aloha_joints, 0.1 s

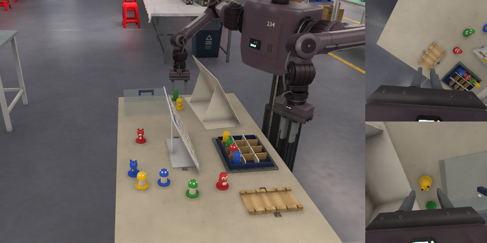R joints 88 123 -123 115 -58 -13 -156, 166 -503 103, 0 0 -100, 82 -57 0, 56. L joints 136 67 -136 106 -82 15 -54, 437 381 313, 0 0 -100, 5 -100 0, 20. Torso joints 843. Base. Camera 1290 903 840, -56 -69 -46, -78 62 3
[2.366, 1.168, -2.381, 1.846, -1.436, 0.262, -0.947, 0.18, 1.533, 2.141, -2.140, 2.015, -1.011, -0.226, -2.726, 0.51, 0.843, 0.000, 0.000, 0.000]

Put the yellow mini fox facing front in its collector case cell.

[2.367, 1.167, -2.381, 1.845, -1.437, 0.263, -0.947, 0.18, 1.433, 2.044, -2.201, 1.969, -0.838, -0.205, -2.706, 0.51, 0.842, 0.000, 0.000, 0.000]
